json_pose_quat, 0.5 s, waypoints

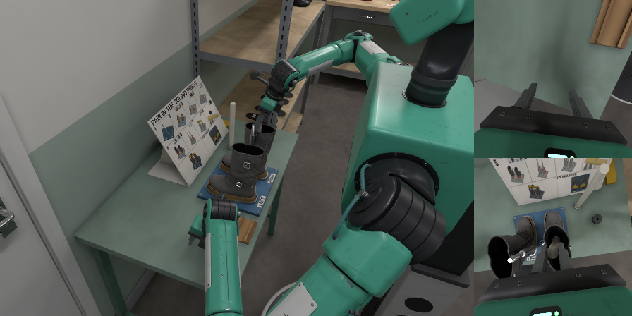R 464 -311 267, 33 1 -94, 2 -100 -1, 21. L 477 135 76, 30 -8 -95, -95 -5 -30, 67. Base. Camera 198 667 906, 26 -73 -63, -93 -36 4
{"right": {"position": [0.464, -0.311, 0.267], "rotation": [0.004, -0.986, -0.008, -0.168], "gripper": 0.021}, "left": {"position": [0.477, 0.135, 0.076], "rotation": [0.076, -0.712, 0.684, -0.137], "gripper": 0.067}, "base": [0.000, 0.000, 0.000]}

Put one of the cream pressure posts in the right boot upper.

{"right": {"position": [0.465, -0.312, 0.258], "gripper": 0.000}, "left": {"rotation": [0.075, -0.712, 0.684, -0.138]}}
